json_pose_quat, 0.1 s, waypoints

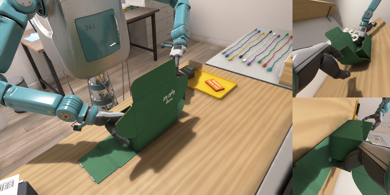R 523 -214 31, 80 -2 -60, 3 100 0, 0, tips 11 38 124, 22 50 124, 3 51 125. L 464 110 111, 29 -44 -85, -47 71 -52, 51, tips 15 -14 125, 21 -80 126, 4 -80 126. Base. Camera 901 -464 537, -59 54 -60, 72 69 -8
{"right": {"position": [0.523, -0.214, 0.031], "rotation": [0.447, 0.013, 0.895, -0.005], "gripper": 0.000, "thumb": [0.011, 0.038, 0.124], "index": [0.022, 0.050, 0.124], "middle": [0.003, 0.051, 0.125]}, "left": {"position": [0.464, 0.110, 0.111], "rotation": [0.078, -0.277, 0.922, -0.260], "gripper": 0.051, "thumb": [0.015, -0.014, 0.125], "index": [0.021, -0.080, 0.126], "middle": [0.004, -0.080, 0.126]}, "base": [0.000, 0.000, 0.000]}

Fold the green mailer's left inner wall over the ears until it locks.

{"right": {"position": [0.521, -0.216, 0.020], "rotation": [0.461, 0.007, 0.887, -0.006], "thumb": [0.016, 0.057, 0.117], "index": [0.020, 0.042, 0.121], "middle": [0.004, 0.045, 0.122]}, "left": {"position": [0.495, 0.097, 0.109], "rotation": [0.110, -0.347, 0.888, -0.282], "gripper": 0.058, "thumb": [0.015, -0.010, 0.125], "index": [0.021, -0.083, 0.126], "middle": [0.005, -0.083, 0.126]}, "base": [0.000, 0.000, -0.001]}
